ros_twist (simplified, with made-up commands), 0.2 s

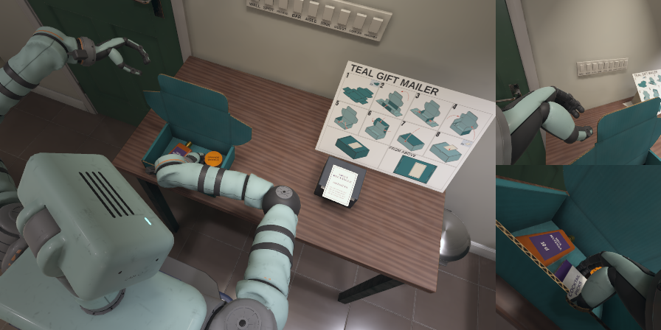R 466 96 818, 0 1 -100, 100 0 0, 63, tips 13 2 105, 18 77 105, 3 77 105. L 567 254 1109, 12 -71 -70, -98 0 -17, 26, tips 12 -20 104, 18 -58 105, 3 -58 105. Base. Camera 91 -223 1686, 46 17 -87, 38 -93 2

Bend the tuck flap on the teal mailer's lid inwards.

right_twist: {linear: {x: -0.003, y: -0.002, z: -0.003}, angular: {x: 0.00, y: 0.00, z: 0.00}}
right_gripper: {position: 0.063}
right_thumb: {thumb_x: 0.000, thumb_y: 0.000, thumb_z: 0.000}
right_index: {index_x: 0.000, index_y: 0.000, index_z: 0.000}
right_middle: {middle_x: 0.000, middle_y: 0.000, middle_z: 0.000}
left_twist: {linear: {x: -0.001, y: -0.007, z: -0.002}, angular: {x: 0.00, y: 0.00, z: 0.00}}
left_gripper: {position: 0.025}
left_thumb: {thumb_x: 0.000, thumb_y: -0.005, thumb_z: 0.000}
left_index: {index_x: 0.000, index_y: 0.005, index_z: 0.000}
left_middle: {middle_x: 0.000, middle_y: 0.000, middle_z: 0.000}
cmd_vel: {linear: {x: 0.000, y: 0.000}, angular: {z: 0.00}}
